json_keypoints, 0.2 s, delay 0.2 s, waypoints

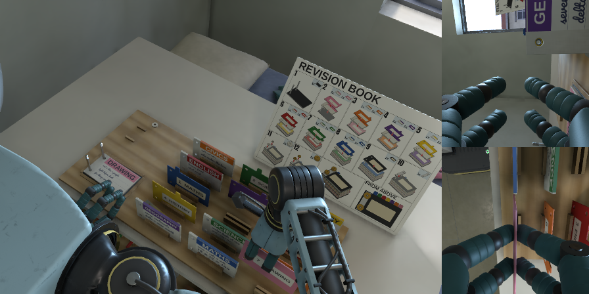R 305 -345 177, -4 2 -100, 100 -9 -4, 0, tips 19 -6 129, 19 6 130, -19 5 130, -19 -7 130. L 306 20 93, 97 -19 16, 17 3 -98, 16, tips 19 16 131, 19 -16 131, -19 -16 131, -19 17 131. Base. Camera -67 -373 897, 60 24 -77, 47 -88 9
{"right": {"points": [309.6, -347.7, 296.8, 295.3, -344.0, 177.3, 315.2, -345.7, 176.6], "thumb": [18.6, -5.9, 129.3], "index": [18.6, 5.5, 129.9], "middle": [-18.6, 4.9, 130.4], "ring": [-18.6, -6.6, 130.0]}, "left": {"points": [190.0, 43.2, 73.7, 309.2, 20.8, 75.4, 303.1, 19.9, 111.1], "thumb": [18.6, 16.0, 131.0], "index": [18.6, -16.4, 130.9], "middle": [-18.6, -16.5, 131.0], "ring": [-18.6, 16.7, 131.1]}, "base": [0.0, 0.0, 0.000]}

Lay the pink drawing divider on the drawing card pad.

{"right": {"points": [352.2, -250.7, 311.4, 313.0, -233.5, 198.8, 333.0, -235.6, 193.5], "thumb": [18.6, 14.9, 116.4], "index": [18.6, -25.5, 106.5], "middle": [-18.6, -27.9, 105.2], "ring": [-18.6, 25.4, 106.8]}, "left": {"points": [196.0, 72.7, 63.4, 305.8, 34.8, 98.6, 288.8, 34.4, 131.6], "thumb": [18.5, 16.9, 130.6], "index": [18.6, -17.3, 130.8], "middle": [-18.6, -17.4, 130.9], "ring": [-18.6, 16.6, 131.1]}, "base": [0.2, -0.2, -0.001]}
